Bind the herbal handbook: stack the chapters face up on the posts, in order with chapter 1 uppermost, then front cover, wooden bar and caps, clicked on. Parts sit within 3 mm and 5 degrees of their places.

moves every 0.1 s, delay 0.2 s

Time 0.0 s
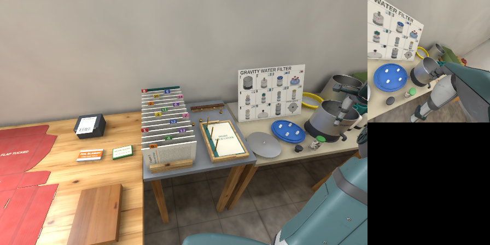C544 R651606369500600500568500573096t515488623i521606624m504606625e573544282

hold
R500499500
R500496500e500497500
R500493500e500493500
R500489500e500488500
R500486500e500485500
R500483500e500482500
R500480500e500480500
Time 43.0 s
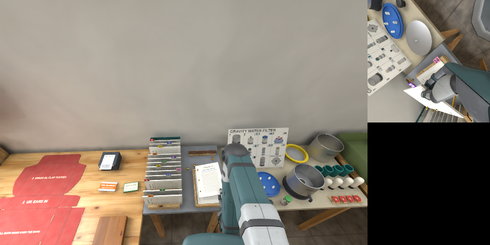C544 R550724343491485598514598517001t515538624i521554626m504555626e547630338

hold
hold
R500506500
R500513500
R500517500
R500518499t501512495i500494497
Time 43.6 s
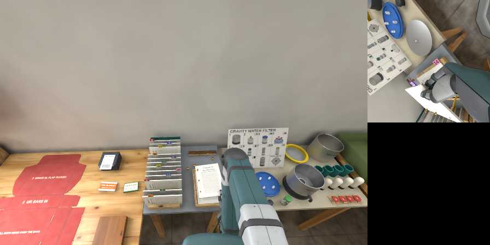C544 R550727343491482598515597520001t516538625i521554626m504554625e548636337

R500517500
R500516499499500500500t501509497i500495498m500498499
R500511495492500500500t500503500i500498500m500499500
R500507491484500500500t500499500i499501500m500501500
R500506489480500500500t500497500i499503500m500503500
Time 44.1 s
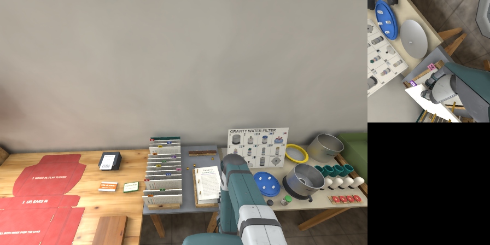C544 R550736343491482598515597520001t515538624i521554626m504554625e548644335

R500508489480500501500t501496500i499504500m500505500
R500507492480500501500i500503500m500504500
R500504494479500501500t500499500
R501503496479500500500
R501503497479500500500i500502500
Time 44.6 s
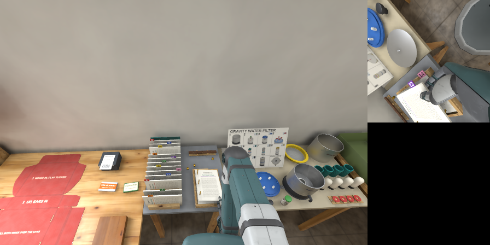C544 R550741338491513599515598489010t516534625i520559626m504558625e548632338

R500503499479500501500i500502500
R500502498480500501500t500499500i500503499m500502500
R501498488486500500500i500501499
R501494478492501500500
R501495481496501500500i500499500
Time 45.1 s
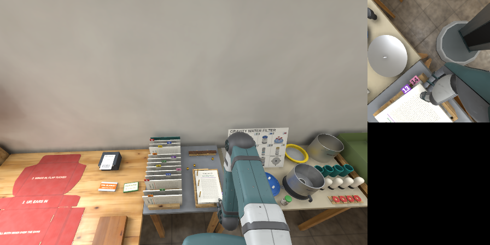C544 R550744336491547588514588455012t516534624i521562626m504560625e548614339

hold
R500500499
hold
R500497500501499500500
R501485502506496498500i501499500
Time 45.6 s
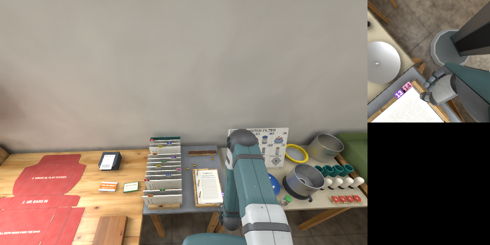C544 R551743330491553584513584448013t515533624i521562625m504561625e549611338

R501471505513492496500
R501457508518489493500
R499450509519486490500
R496454514516483488500
R491464519512480485500
